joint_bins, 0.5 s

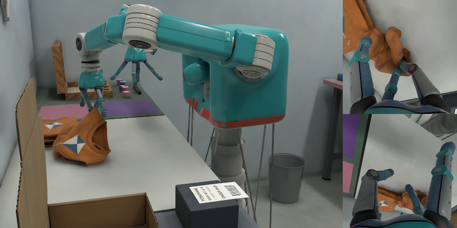R joints 95 66 -71 136 106 -86 18, 307 -186 198, 0 0 -100, 31 95 0, 40, tips 0 -27 123, 94 0 111, 0 27 123, -92 0 112. L joints 108 24 -94 76 -70 75 -86, 482 0 148, 1 0 -100, -91 -42 -1, 0, tips 0 6 125, 76 0 121, 0 -4 127, -75 0 122. Torso joints 387. Base. Camera 522 1218 484, -23 -93 -28, -97 24 0

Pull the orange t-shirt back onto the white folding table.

128 128 128 128 128 128 128 79 128 128 128 128 128 128 128 128 128 128 128 128 137 144 132 144 134 134 148 0 128 128 128 128 128 128 128 128 128 128 128 128 128 128 128 128
